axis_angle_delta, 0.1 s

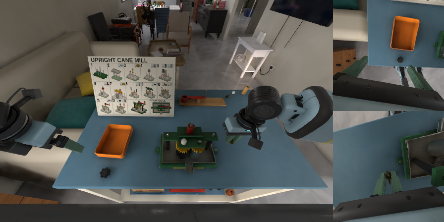R 416 -260 80, 1 0 -100, -1 100 0, 16. L 342 311 185, 16 -2 -99, -18 -98 -1, 110. Base. Head 0 48. Camera 183 0 511, 67 0 -74, 0 -100 0

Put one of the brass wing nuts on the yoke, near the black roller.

right position: -0.1 2.1 4.0; rotation: -0.12 0.97 0.21 0.2; gripper: 0.0
left position: 0.0 0.0 0.0
base: 0.0 0.0 0.0
